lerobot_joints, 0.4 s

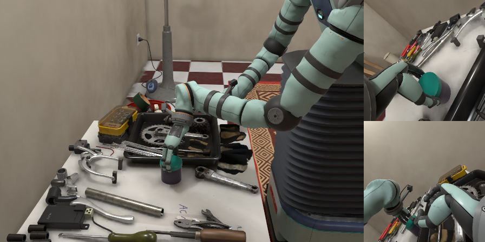R joints 32 35 -49 88 36 30 66, 504 -37 496, 17 99 0, 99 -17 0, 12, tips 14 22 90, 15 57 91, 6 36 62. L joints 51 4 -23 72 18 -126 150, 576 147 416, 2 2 -100, -27 -96 -2, 60, tips 15 -4 105, 17 -77 106, 3 -76 105. Torso joints 24. Camera 483 937 969, 7 -88 -46, -100 -8 0
{"right_j1.pos": 32.0, "right_j2.pos": 35.1, "right_j3.pos": -49.0, "right_j4.pos": 87.5, "right_j5.pos": 36.1, "right_j6.pos": 30.2, "right_j7.pos": 65.7, "right_grip.pos": 15, "right_thumb_x.pos": 13.8, "right_thumb_y.pos": 21.6, "right_thumb_z.pos": 90.4, "right_index_x.pos": 14.5, "right_index_y.pos": 56.6, "right_index_z.pos": 91.4, "right_middle_x.pos": 5.6, "right_middle_y.pos": 36.2, "right_middle_z.pos": 61.8, "left_j1.pos": 51.0, "left_j2.pos": 4.4, "left_j3.pos": -22.7, "left_j4.pos": 71.7, "left_j5.pos": 18.0, "left_j6.pos": -125.6, "left_j7.pos": 149.9, "left_grip.pos": 74, "left_thumb_x.pos": 14.8, "left_thumb_y.pos": -4.0, "left_thumb_z.pos": 105.0, "left_index_x.pos": 17.3, "left_index_y.pos": -76.6, "left_index_z.pos": 106.0, "left_middle_x.pos": 3.1, "left_middle_y.pos": -75.7, "left_middle_z.pos": 104.9, "t1.pos": 23.7}

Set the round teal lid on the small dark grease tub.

{"right_j1.pos": 32.0, "right_j2.pos": 35.2, "right_j3.pos": -48.8, "right_j4.pos": 87.8, "right_j5.pos": 36.2, "right_j6.pos": 29.9, "right_j7.pos": 65.7, "right_grip.pos": 15, "right_thumb_x.pos": 14.4, "right_thumb_y.pos": 22.2, "right_thumb_z.pos": 90.6, "right_index_x.pos": 14.6, "right_index_y.pos": 56.9, "right_index_z.pos": 91.4, "right_middle_x.pos": 5.6, "right_middle_y.pos": 36.1, "right_middle_z.pos": 61.1, "left_j1.pos": 52.0, "left_j2.pos": 2.5, "left_j3.pos": -20.3, "left_j4.pos": 69.1, "left_j5.pos": 17.1, "left_j6.pos": -127.1, "left_j7.pos": 152.9, "left_grip.pos": 56, "left_thumb_x.pos": 10.9, "left_thumb_y.pos": -29.8, "left_thumb_z.pos": 101.9, "left_index_x.pos": 16.8, "left_index_y.pos": -60.3, "left_index_z.pos": 105.1, "left_middle_x.pos": 3.7, "left_middle_y.pos": -65.5, "left_middle_z.pos": 104.2, "t1.pos": 23.0}
